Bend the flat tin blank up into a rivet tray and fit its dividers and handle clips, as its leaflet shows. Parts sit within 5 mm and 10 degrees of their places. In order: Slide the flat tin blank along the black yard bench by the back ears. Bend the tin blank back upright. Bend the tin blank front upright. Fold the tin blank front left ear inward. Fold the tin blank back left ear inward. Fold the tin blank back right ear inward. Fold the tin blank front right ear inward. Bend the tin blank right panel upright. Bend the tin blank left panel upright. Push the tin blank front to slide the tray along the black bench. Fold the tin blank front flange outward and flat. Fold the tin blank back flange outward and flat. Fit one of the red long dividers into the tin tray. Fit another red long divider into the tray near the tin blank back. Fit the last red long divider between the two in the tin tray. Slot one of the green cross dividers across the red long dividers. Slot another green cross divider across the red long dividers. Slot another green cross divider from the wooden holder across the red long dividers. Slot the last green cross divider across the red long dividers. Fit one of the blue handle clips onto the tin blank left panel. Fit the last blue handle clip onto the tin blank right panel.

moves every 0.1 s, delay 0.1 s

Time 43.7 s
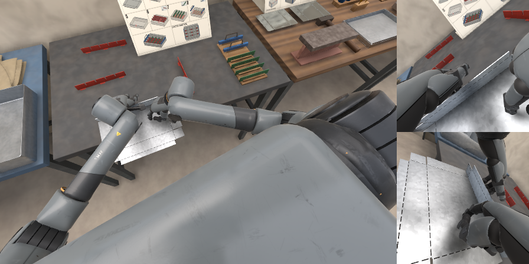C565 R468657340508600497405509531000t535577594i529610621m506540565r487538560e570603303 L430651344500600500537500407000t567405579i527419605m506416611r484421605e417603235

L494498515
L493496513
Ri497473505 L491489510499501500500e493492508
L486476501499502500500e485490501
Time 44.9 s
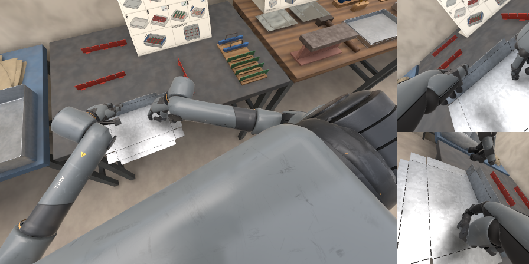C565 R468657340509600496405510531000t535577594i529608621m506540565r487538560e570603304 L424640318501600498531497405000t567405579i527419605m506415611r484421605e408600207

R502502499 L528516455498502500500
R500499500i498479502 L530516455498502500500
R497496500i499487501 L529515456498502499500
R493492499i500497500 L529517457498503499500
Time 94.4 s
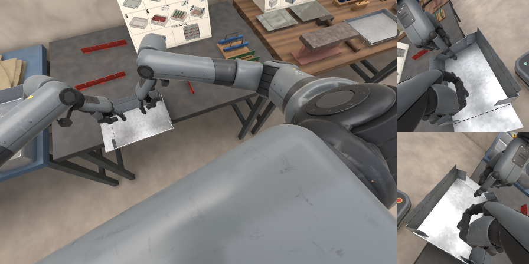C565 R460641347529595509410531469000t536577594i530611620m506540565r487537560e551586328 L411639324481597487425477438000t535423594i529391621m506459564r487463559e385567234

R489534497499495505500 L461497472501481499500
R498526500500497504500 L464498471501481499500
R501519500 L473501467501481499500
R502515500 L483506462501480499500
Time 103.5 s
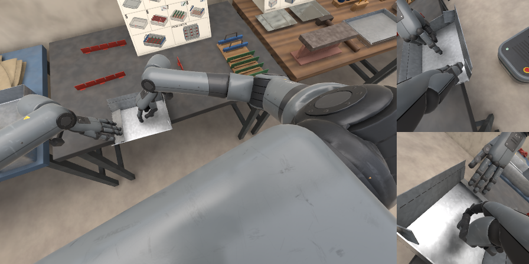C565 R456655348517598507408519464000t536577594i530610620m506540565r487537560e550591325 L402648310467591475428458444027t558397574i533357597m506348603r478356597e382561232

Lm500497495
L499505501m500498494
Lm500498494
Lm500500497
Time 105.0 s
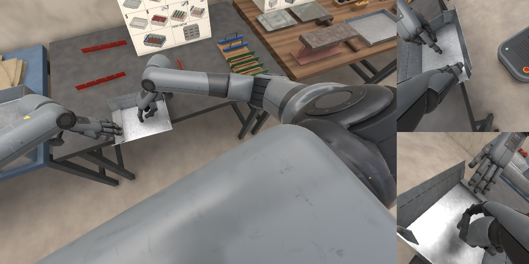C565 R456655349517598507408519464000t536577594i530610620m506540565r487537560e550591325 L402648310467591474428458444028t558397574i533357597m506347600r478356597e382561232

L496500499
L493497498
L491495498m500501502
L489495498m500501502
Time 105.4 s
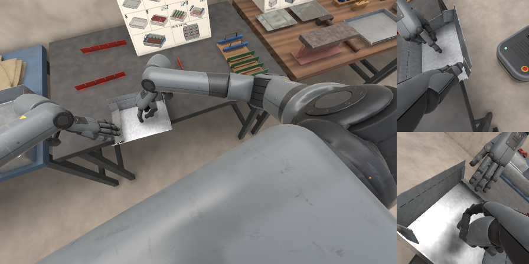C565 R456655348517598507409519464000t536577594i530611620m506540565r487537560e550590325 L400646309466590473429457445028t558397574i533357597m506347601r478356597e381560230

L488497497
Ri499493503 L490499498
hold
hold
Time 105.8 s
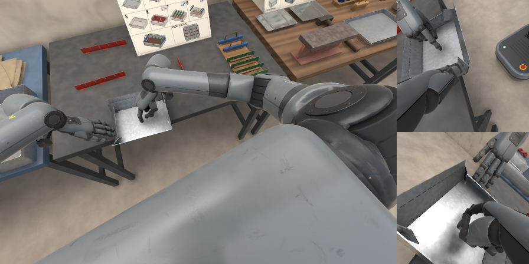C565 R457655348517598507409519464000t536577594i530610621m506540565r487537560e550590325 L396645307466590473429456445028t558397574i533357597m506348602r478356597e381558229

Ri499492503
hold
Ri499493502 L496502500m500499499
L491501498
L488501497m500499498
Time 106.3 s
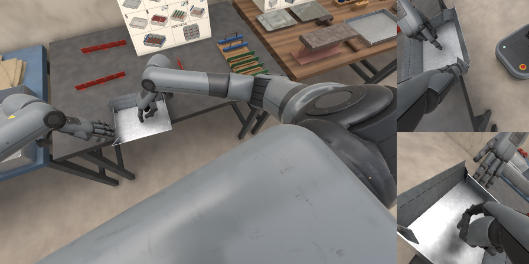C565 R456655348517598507409519464000t536577594i530610621m506540565r487537560e550590325 L395645307466590473429456445028t558397574i533357597m506347602r478356597e381558228

L488501497m500500499
L488497494500496500500e497491492
Ri499493503 L489489490501491499500
L498486480502487499500
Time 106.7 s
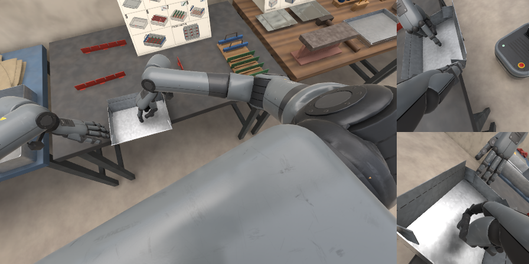C565 R456656348517598507409519464000t536577594i530610620m506540565r487537560e550590324 L391643304467590472431456442028t558397574i533357597m506347601r478356597e379555224

L513491466501484499500
R505515498 L524495457501483499500
R503510498 L529496456502483498500
R501505499i499493502 L532498459502482498500
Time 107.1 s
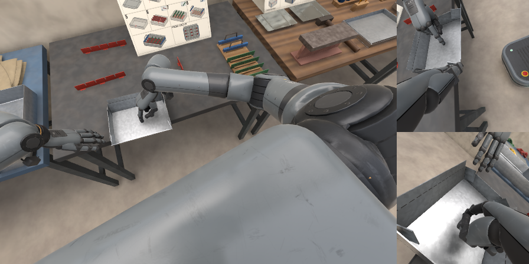C565 R457655348518598507409520464000t536577594i530610621m506540565r487537560e550590325 L400639286477592468448460424028t558397574i533357597m506347601r478356597e379548206

R499500500 L536501464501482498500
R501492501503499493500 L539504472502482499500
R504483502503499493500 L539507481504482499500
R507471506504499492500i500502499 L541511491506483499500
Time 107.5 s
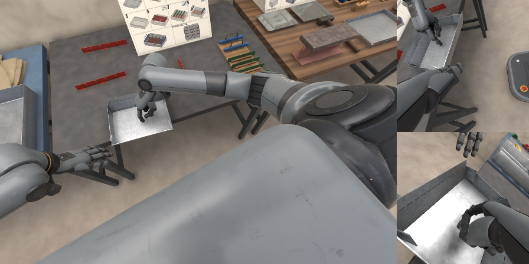C565 R457652348524597509410526464000t536577594i529604623m506540565r487537560e549588326 L415639274486593466467463413028t558397574i533357597m506347601r478356597e381546195

R512463511505499490500i501505498 L544515499507483499500
R513462520505499488500i501505498 L546517504507482499500
R512469531505500488500 L546518507507482500500e512553507
R509477533504500490500i500502500 L547518510507482500500
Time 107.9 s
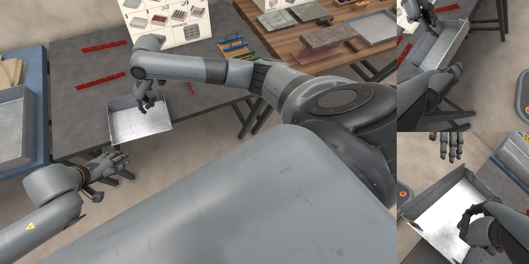C565 R462637355538591516416541465000t536577594i529609621m506540565r487537560e547580332 L435646273496596473491472404028t558397574i533357597m506347601r478356597e385565196

R507485526502500492500i500501500 L548519512507483500500
R505491515501500495500 L545518513507483500500
L540516514507484500500
L529512517506488500500
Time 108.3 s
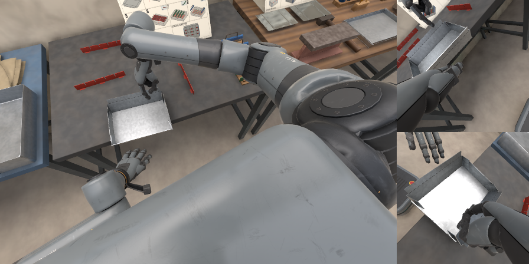C565 R465631364546587518420550467000t536577594i530610621m506540565r487537560e543576334 L455653279502598482517482403028t558397574i533357597m506347601r478356597e398589200

L514508521503494500500
L501505523e504506518
L493503523e498500517
L491501522e498499514
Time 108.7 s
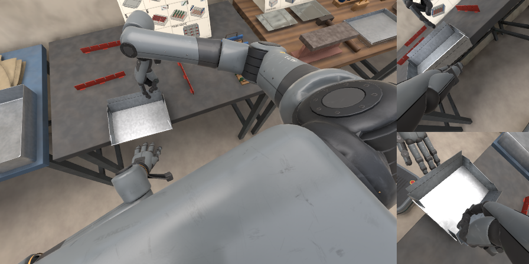C565 R465631364546587518420550467000t536577594i530610621m506540565r487537560e543576334 L459657288503599486525485404028t558397574i533357597m506347601r478356597e401595207

L491500521e498500513
L492500521e498500514
L492500522m500499500e499500514
L491500522e499499513
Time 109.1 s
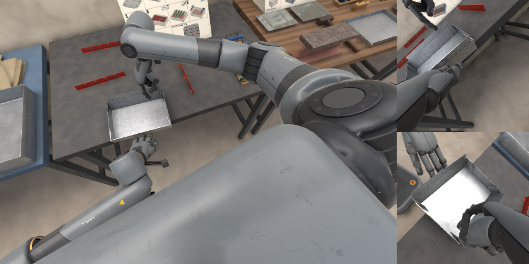C565 R465631364546587519420550467000t536577594i530610621m506540565r487537560e543576335 L456657297503599486525485404028t558397574i533357597m506348602r478356597e401595214

L492500521e500499513
L495496509m500499498e498498505
R500500500 L499490489m500499498e495496491
L502486477e494495483
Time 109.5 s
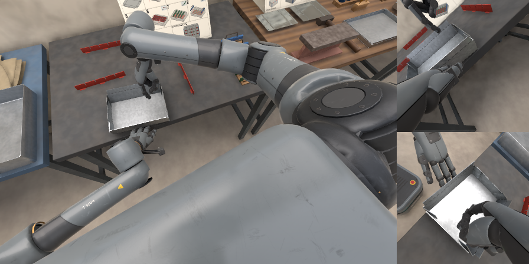C565 R465631364546587518420550467000t536577594i530610621m506540565r487537560e543576334 L453656303503599486525485404028t558397574i533357597m506348602r478356597e400594215

L503487476e495495483
L502487484499499499500e496495490
L500483495497499499500e495495501
L496474505493498498500e494494514
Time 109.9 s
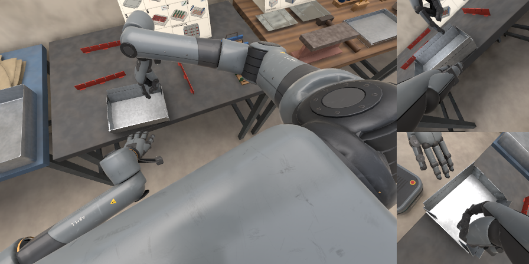C565 R465631365546587519420550467000t536577594i530610621m506540565r487537560e543576335 L454650295504599485525485404028t558397574i533357597m506347601r478356597e398592211

L493461512488496496500e493492526
L493459523485496495500
L494469538484496495500
L494480550483495496500
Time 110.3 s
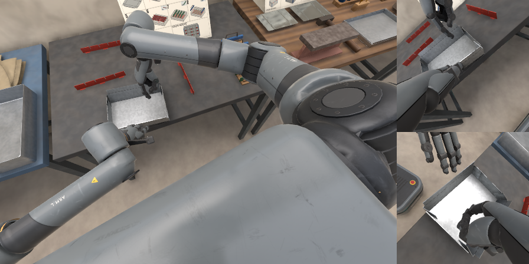C565 R465631364546587519420550467000t536577594i530610621m506540565r487537560e543576335 L451633304512593466529464412028t558397574i533357597m506347601r478356597e397589227

L494487555484495496500
L496491548487496496500
L498494534491497497500
L498497518496499498500
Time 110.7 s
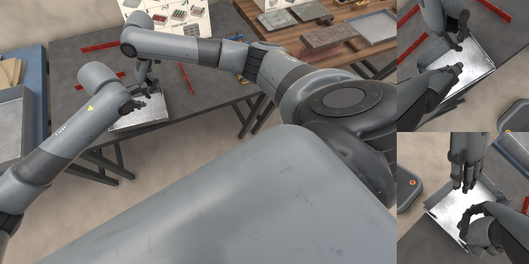C565 R465631364546587518420550467000t536577594i530610621m506540565r487537560e543576334 L449629322520584449532446422028t558397574i533357597m506347601r478356597e404585249

L499498506
hold
hold
L499501500
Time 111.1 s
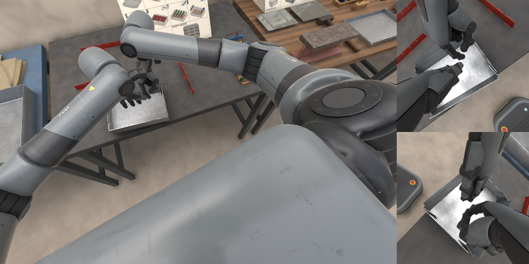C565 R465631364546587519420550467000t536577594i530610621m506540565r487537560e543576335 L449628325521583448531444423028t558397574i533357597m506347601r478356597e405585251

hold
hold
R501499498 L501500499
R501499497 L501500498
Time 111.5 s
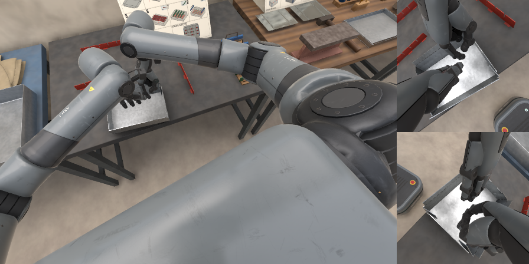C565 R465631364546587518420550467000t536577594i530610621m506540565r487537560e543576334 L449628325521583448531444423028t558397574i533357597m506347601r478356597e405585251

hold
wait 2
Rt501501500i500502499
Rt509504500i501509496m500496512r500499504
Rt517512494i502521487m500517548r500503532
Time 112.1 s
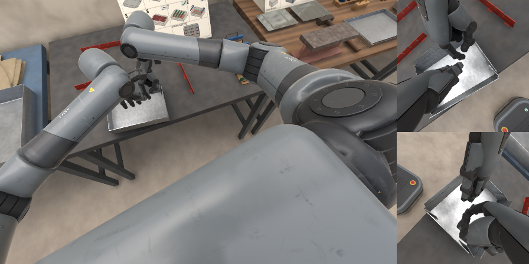C565 R466631364546587518420550467000t536577595i530611620m506540565r487537560e544576334 L449629325521583448531444423028t558397574i533357597m506347601r478356597e405585251

Rt519518487i503524483m500570558r497543559
Rt515520481i503522482m500608525r492599537
Rt505515485m500593487r491601501
Rt498509490i501507492m500547475 Lt499500500
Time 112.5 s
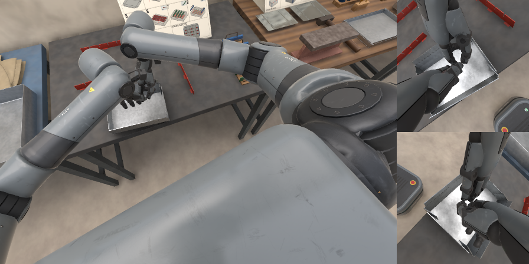C565 R466631364547586519420550467019t561597580i533639601m506625622r482606620e544576334 L449629325521583448532444423027t556396574i533358597m506347601r478356597e405585250

Rt498502499i500499501m500509492r498514489 Lt501500500
Rt500499501i498484510m500491507r500497503 Li500499499
Rt502498502i496462513m500468515r502480512 L503500500499501500500t506501500
Rt503497501i495453505m500450509r504459511 Lt507502500
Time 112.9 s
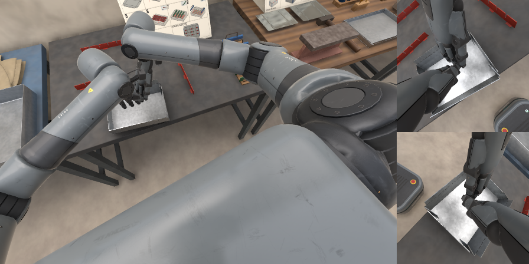C565 R466631364547586519420551467018t559601576i532629608m506642611r479637604e544576334 L449628325522583449532444423026t551395574i533357596m506347601r478356597e405585250

Rt503498501i497463496m500453499r505450501 Lt509503500
Rt504498501i498479492m500469491r503463493 Lt507503500
Rt505497502m500487493r501483494 Lt507503500
Rt506495502r500494496 Lt509504500
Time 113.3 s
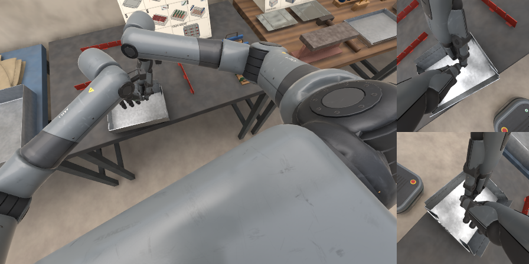C565 R466631364547586519420550467000t562599578i527583606m506587612r484582608e544576334 L449628325522583448533444424027t554396574i533357596m506347601r478356597e405585250

Rt506495502i500499499 Lt508503500
Rt505496501 Lt500499500i500502502m500500501
Lt501500501i498516512m500508508r500502503
Lt505503501i496539516m500532518r502518513
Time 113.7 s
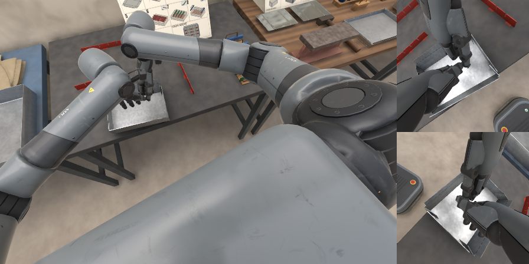C565 R466631364547587519420550467000t569593580i527581605m506585611r484579605e544576334 L449628325522583448532444424024t557396574i533362601m506349604r478356598e405585251

Rt499501500 L500500500t506505503i495549506m500554513r504542516
Rt498501499 Lt508507504i496541496m500553499r505552506
Rt497502499 Lt506504502i498522493m500533493r504540496
Rt495503499 Lt507505501i499509496r502521494
